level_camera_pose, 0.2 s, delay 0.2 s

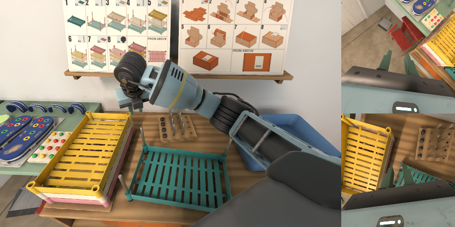R -137 351 436, -14 94 32, 90 -1 43, 24. L -569 298 -56, -31 80 52, 85 0 52, 35. Base. Head -27 40. Camera 631, 0 64 77, 100 0 0
R466588359486594532590499543024 L358574236469580552585500552035 B500500500 E500500

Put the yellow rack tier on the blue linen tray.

R450598352494591541599499515024 L358574236469579552585500552035
